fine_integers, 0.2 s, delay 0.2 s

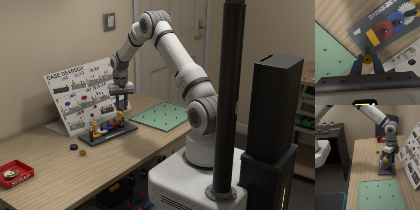R 652 -215 853, -1 0 -100, 60 80 -1, 25. Base. Camera -466 941 1511, 57 -73 -37, -79 -61 0
65210,-21503,85292,-9953,-29716,65,2510,0,0,0

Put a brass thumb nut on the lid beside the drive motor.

65184,-21491,84743,-10348,-29597,51,31,20,-1,0
